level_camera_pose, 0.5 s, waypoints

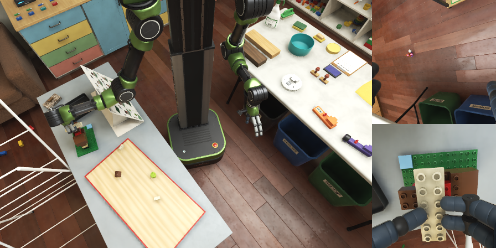R -684 1165 622, 0 100 2, 41 1 -91, 14, tips 0 -16 130, 12 15 131, -12 15 131. L 325 1153 594, 14 84 -53, -21 55 81, 126, tips 0 75 145, 12 -74 147, -12 -73 147. Base. Camera 2107, -3 88 47, 100 3 0
R329791405500600502541501409014t500500500i500500500m500500500 L581788399514584447479555581126t500500500i500500500m500500500 B500500500

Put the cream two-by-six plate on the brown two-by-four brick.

R328795406499600502541502409000t500515490i500488494m500489494 L582789398514583447480555581126m500499500
